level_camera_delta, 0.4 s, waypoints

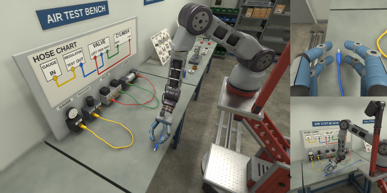R 62 649 498, -35 59 -73, -90 1 43, 23, tips 18 -20 146, 18 19 147, -18 20 147, -18 -19 146. Camera 1556, 0 60 80, 100 0 0

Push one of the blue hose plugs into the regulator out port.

R497530493500501500491t500505501i500494501m500494501r500505501
